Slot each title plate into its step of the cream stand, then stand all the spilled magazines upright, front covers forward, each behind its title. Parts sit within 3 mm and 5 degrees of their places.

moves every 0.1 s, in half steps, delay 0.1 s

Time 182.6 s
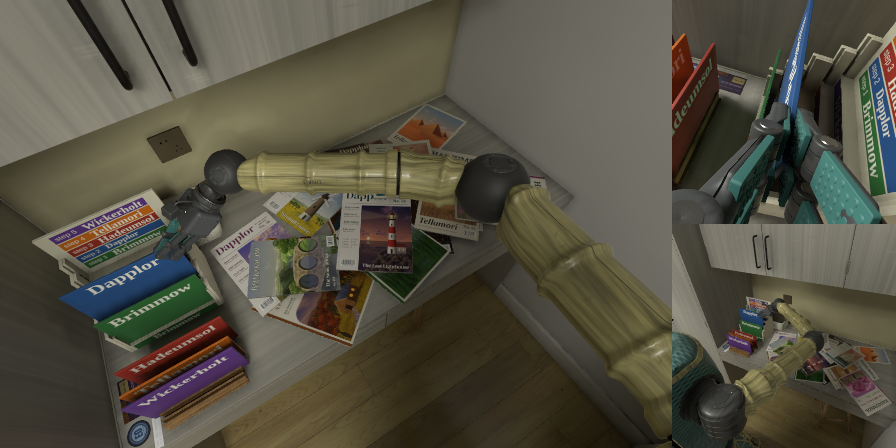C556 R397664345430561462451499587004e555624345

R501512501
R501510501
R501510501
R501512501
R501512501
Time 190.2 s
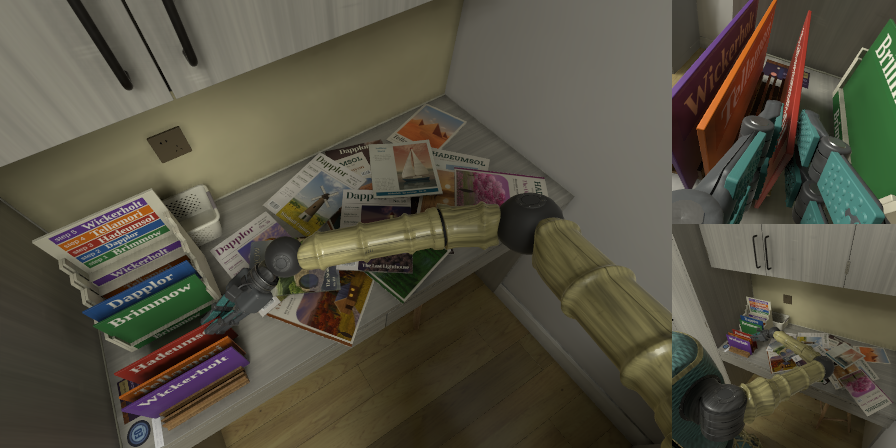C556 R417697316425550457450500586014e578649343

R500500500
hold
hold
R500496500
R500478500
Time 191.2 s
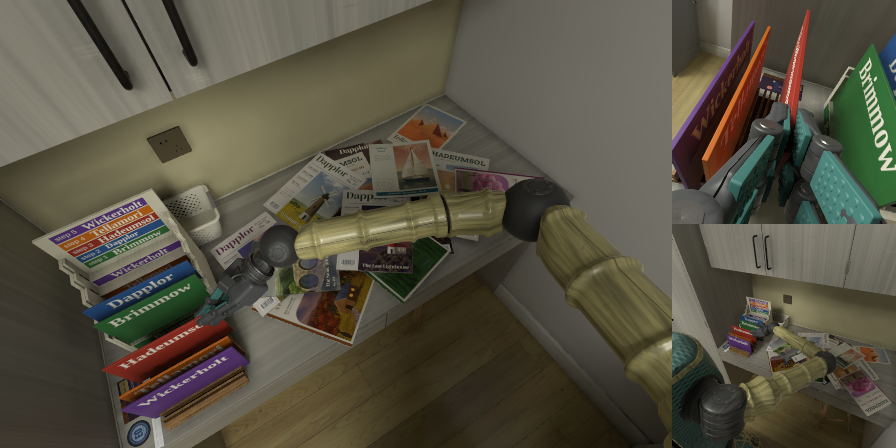C556 R417684316425550457450500587004e579642345

R500404500e504440516
R497400503499500501500e501444513
R487400516e494454508
R477410531
R463428548
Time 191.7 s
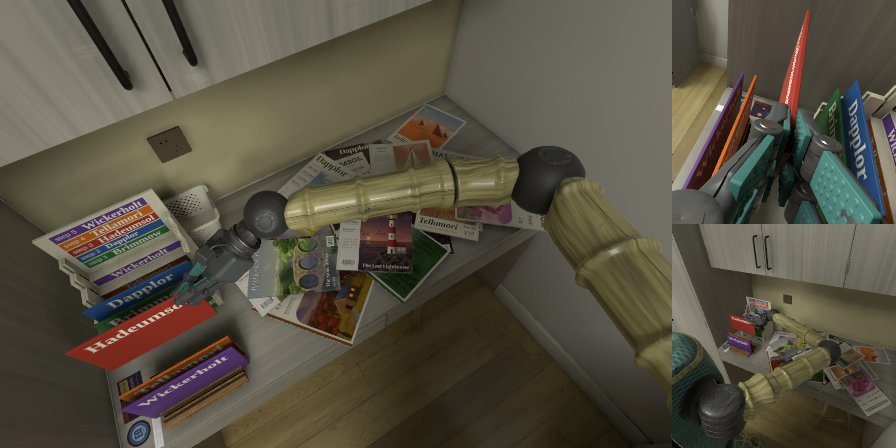C556 R415658318425550457450500587004e579625349

R453446561499500504500
R448458569497498506500
R448464572
R450472569
R453478564500502503500
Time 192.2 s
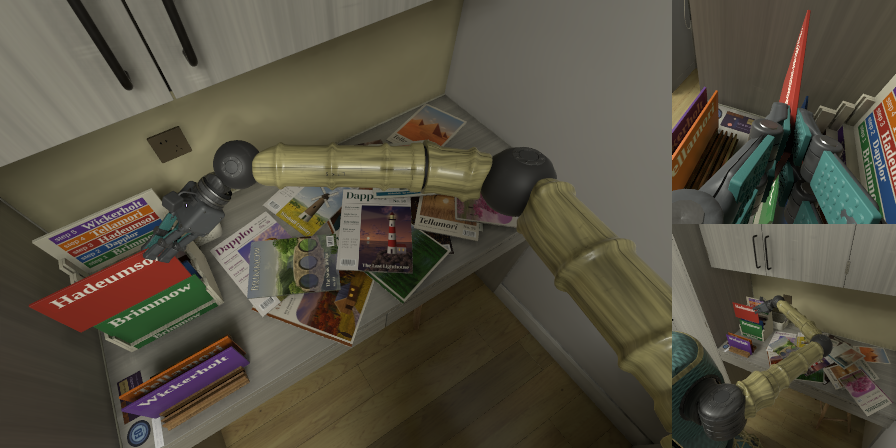C556 R402645336425548454448500585004e566624348

R459488558
R466500554
R475504542
R482504530
R490504516
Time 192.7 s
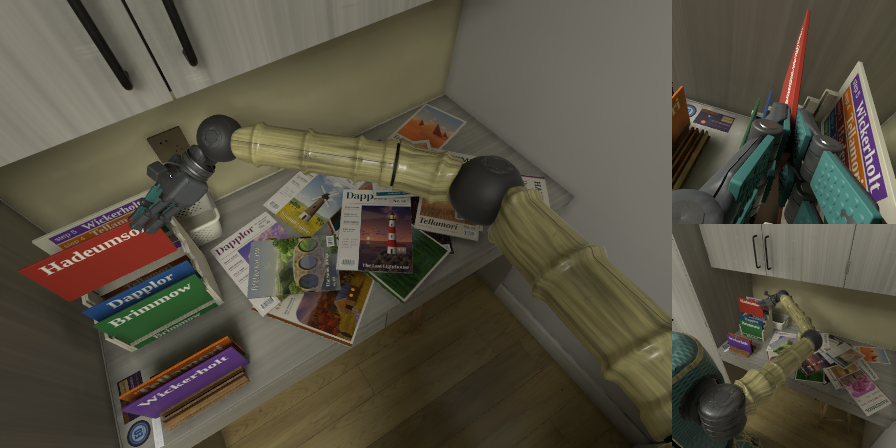C556 R393643350424547455448500586004e552624344

hold
hold
R501498501499500501500
R500498500
R501502499
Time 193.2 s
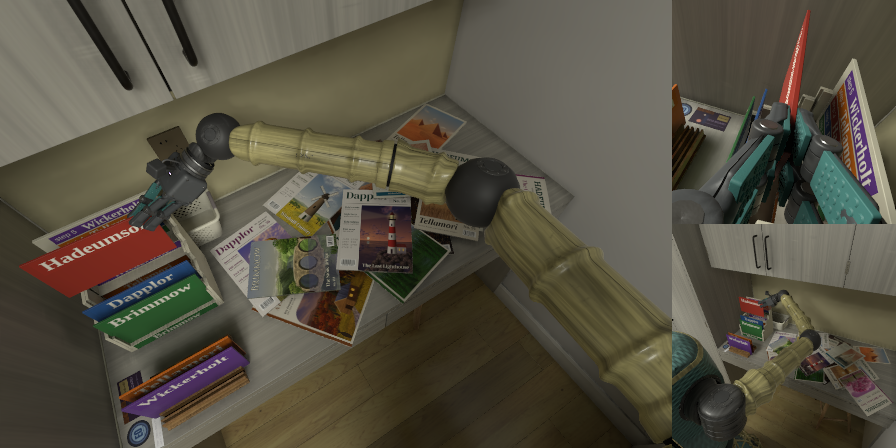C556 R392644352424547455449500586004e551624343

R503514500499498504500
R506528503499498507500
R506542503499500507500
R506546503497500506500
R504540501
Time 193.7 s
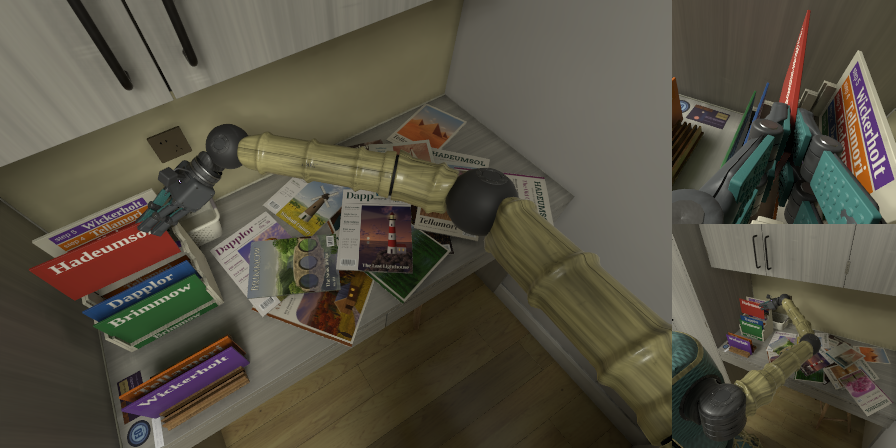C556 R393651352423544454448499586004e552630342

R501526501
R501514504
R503504508
R504500510
R503500508
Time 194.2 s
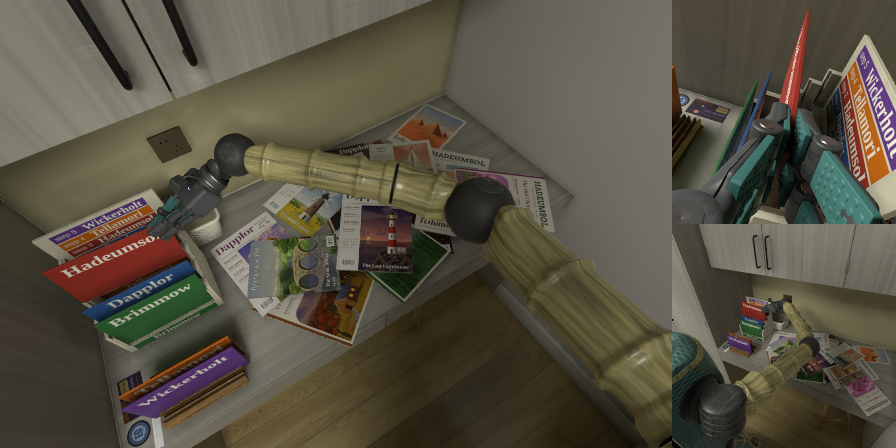C556 R394656354423543453448499585004e552634341

R500500503501500499500
R496500499504500496500
R494500497506500494500
R496500499504500496500
R496500499504500496500
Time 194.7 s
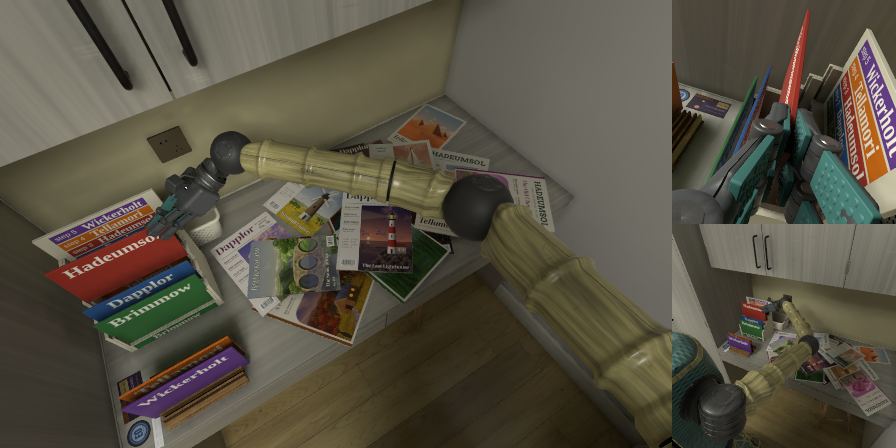C556 R393657354424546454448499585004e551632341

R496500499504500496500
R497500500503502497500
R500500500503504500500
R500500500503506500500
R500500500503506500500
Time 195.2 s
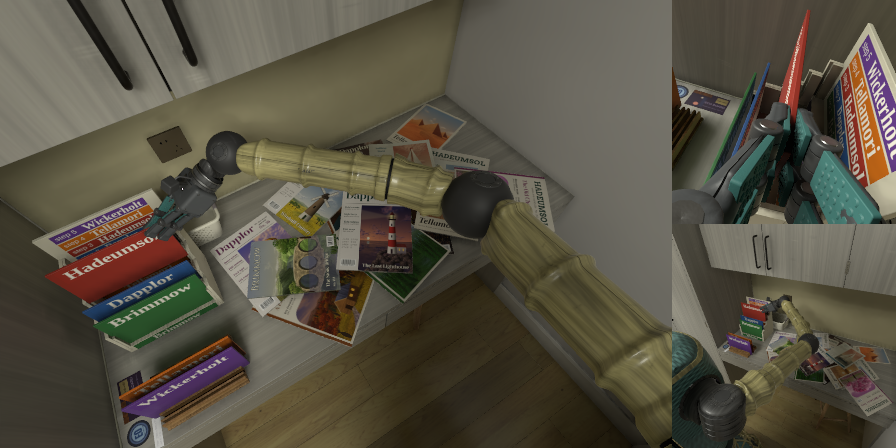C556 R392657354424549457450499586004e550630342

hold
hold
hold
R500502503
R500508503
R500512503
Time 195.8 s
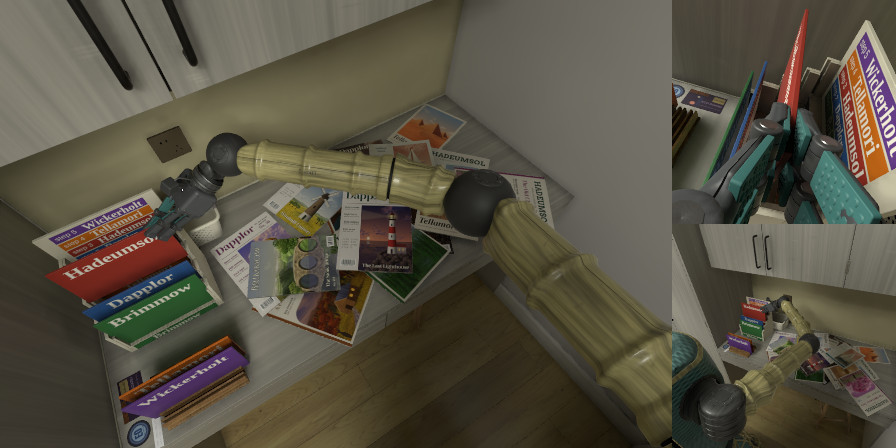C556 R392657354424549458451499587004e551630342

R500512503
R500510503
R499510501
R499512501
R500512503
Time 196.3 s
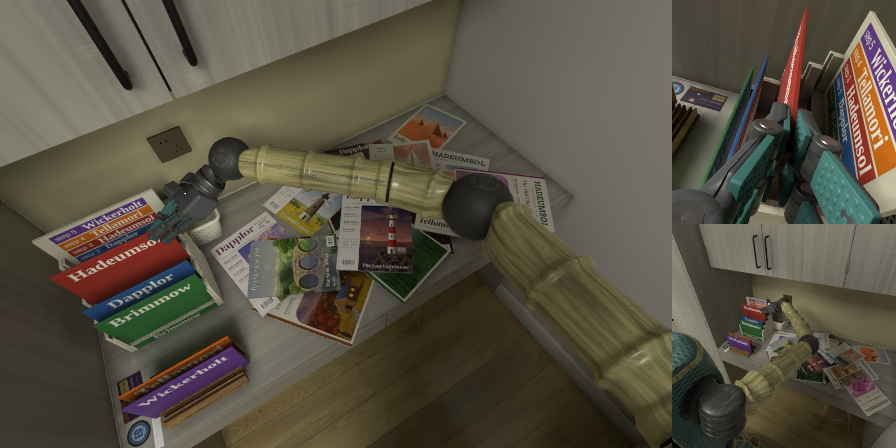C556 R392661354424549458451499587004e550632341

R500512503
R500512503503502500500
R500512503
R500512503
R499512501
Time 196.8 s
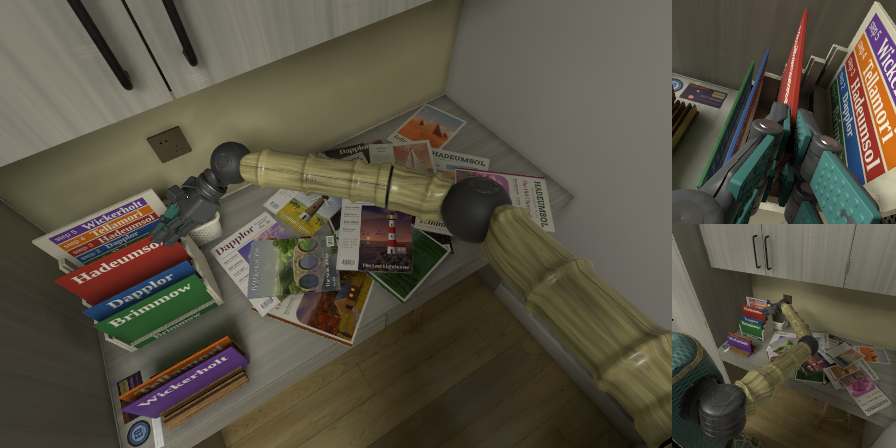C556 R392664354424549458452500587004e550633341

R499512501501500499500
R499512501
R500512500501500501500
R500510500
R499510499
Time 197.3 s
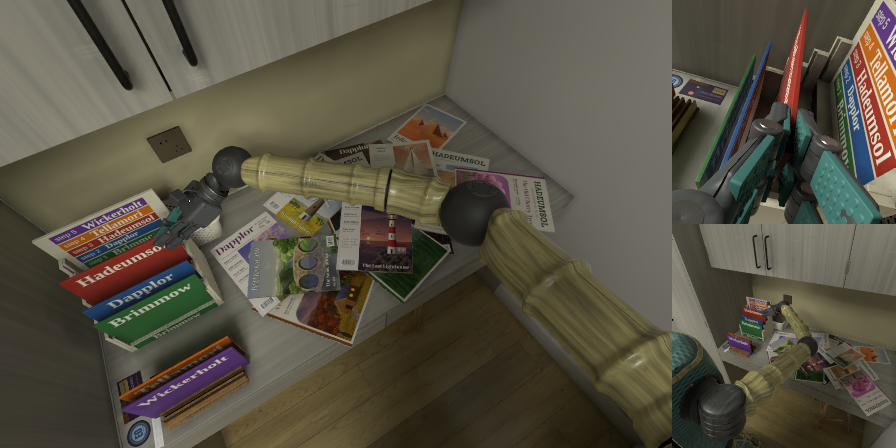C556 R392667354424550458451500587004e550635340

R496510499500498500500
R497510497
R499510499
R499512499
R499510499
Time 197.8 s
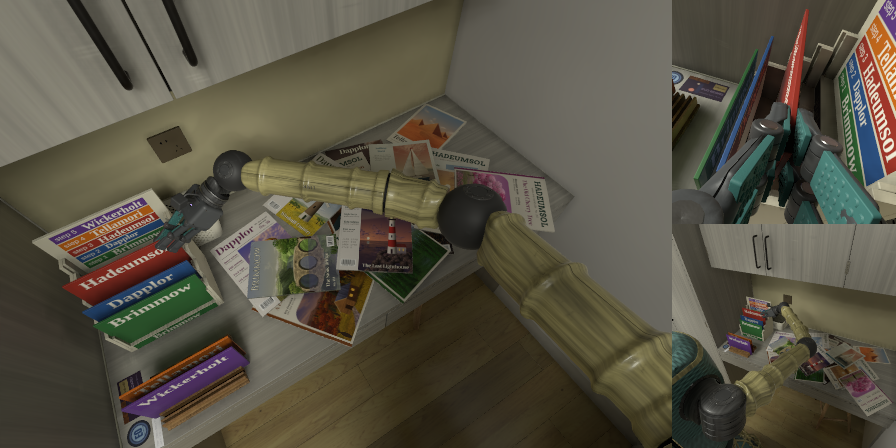C556 R391670354425550457451500587004e549636340

R500510500
R500510500
R500512500
R500510500
R500510500
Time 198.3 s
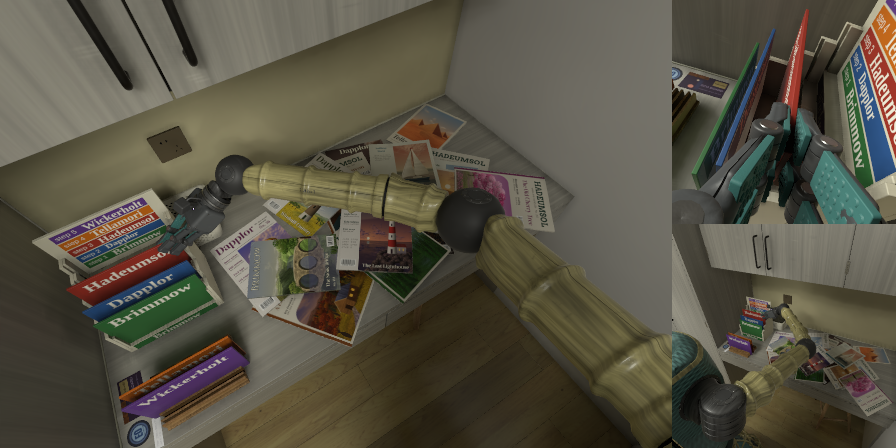C556 R391673354425550457451500587004e548638339

R499510499
R500510500
R500510500
R499510499
R499514499
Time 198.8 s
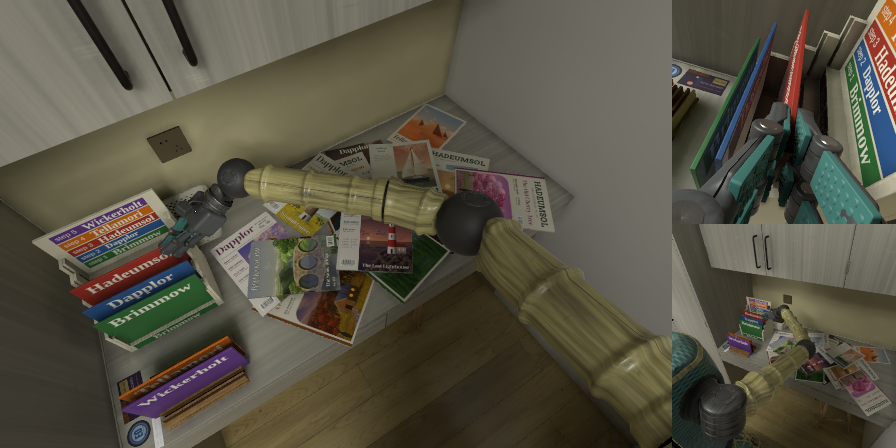C556 R391675354425550457451500587004e548640338

R500500500
hold
hold
hold
hold
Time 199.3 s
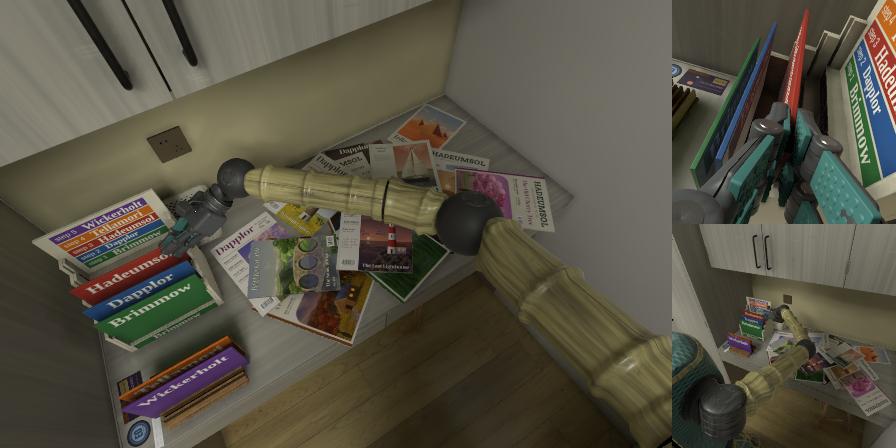C556 R391675354425550457451500587004e548640338

hold
R499500499500500500510
R499500499500500500505
hold
R500500500
hold
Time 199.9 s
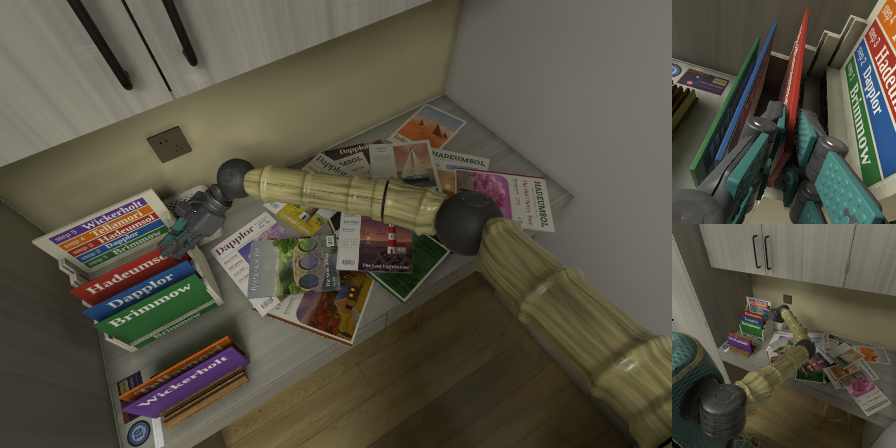C556 R391676353425550457451500587011e548640338

hold
R518488510
R537476520
R554464528
R561464524
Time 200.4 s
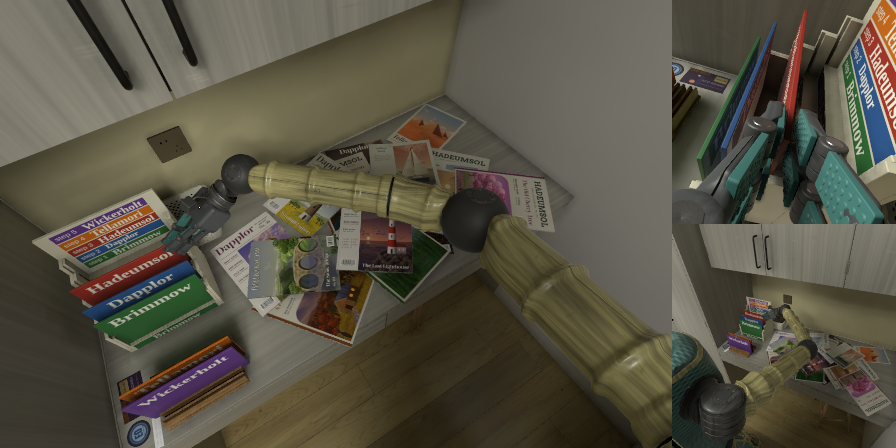C556 R395673356424550458451500587011e552639340

R566482499499498501500
R574506466497498503500
R575528439497498506500
R574538424496498507500
R572544417494498506500
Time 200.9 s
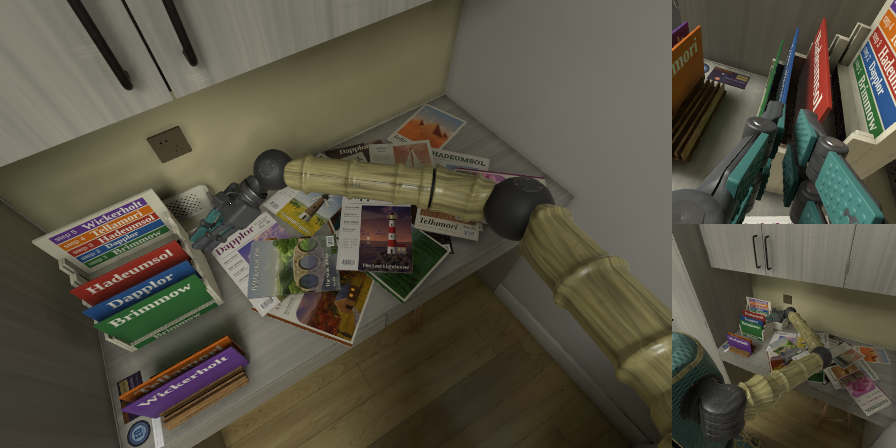C556 R414671352423548457451499587011e574640345

R571544418494498506500
R571544415496498507500
R571544415496498507500
R564544417496498507500
R550542419496498504503
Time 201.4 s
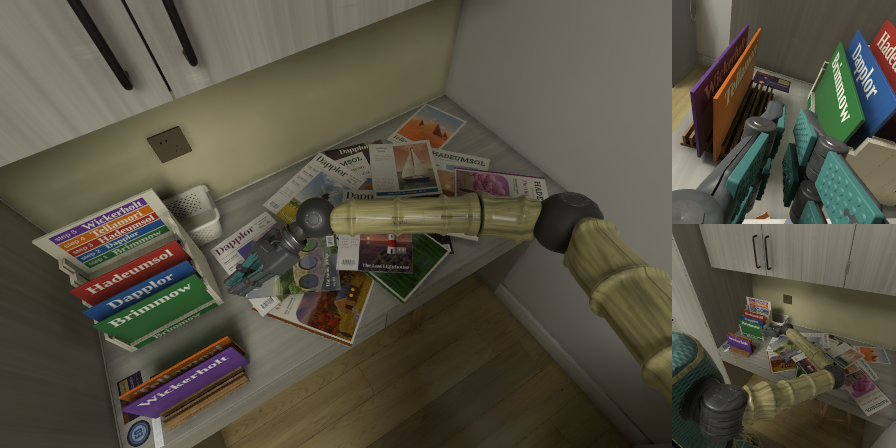C556 R434683330421541455450500587011e599651343

R514536429497498503500
R483530443497498503500
R469524458
R472514477500500500500
R483504492
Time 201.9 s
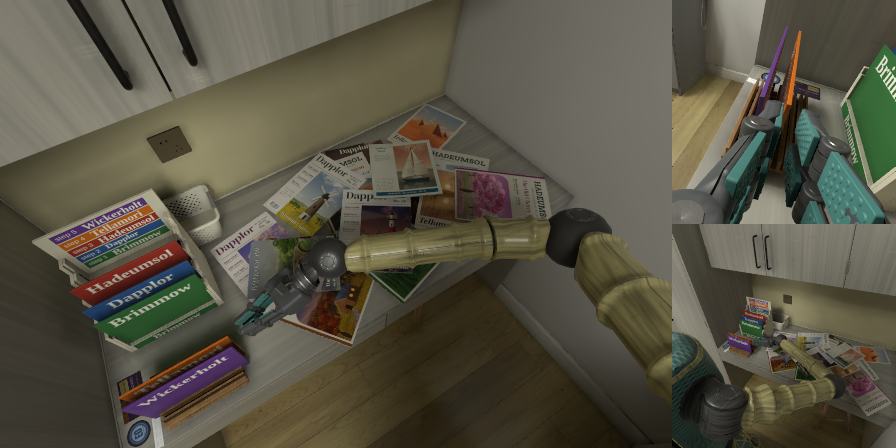C556 R436692312420538453450500586014e601659339

R494500497e494494503
Re500492503
hold
R499502499
R493504496
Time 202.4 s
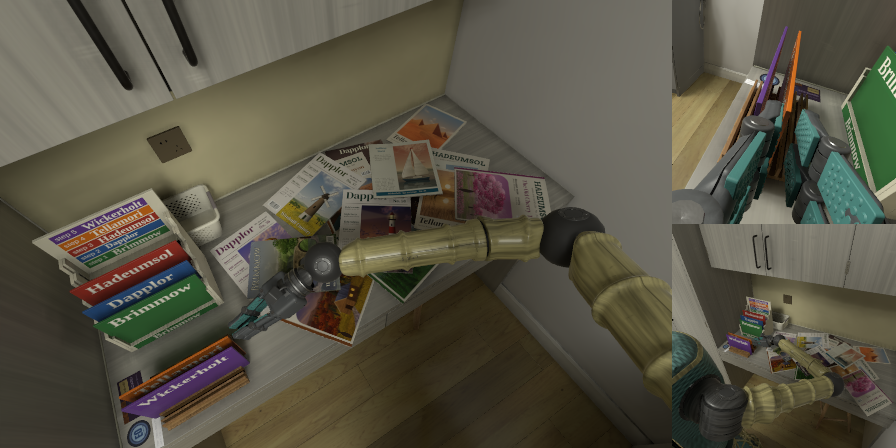C556 R434693311420538454450500587014e600658340

R486506492
R479508487
R473512484
R472514483
R472512483
